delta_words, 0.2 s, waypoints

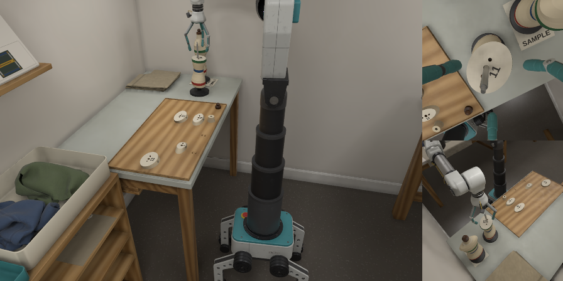R -80 574 1854, 0 100 1, 96 -1 27, 98, tips 0 -55 199, 48 27 200, -48 27 199. Base. Camera 1652, -1 55 84, 100 3 0

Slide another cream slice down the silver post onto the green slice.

R left 1 up 61 near 10 tipnear 1 ccw 1 tipright 1 open 7t500495500i505503499m495503500 B500500500
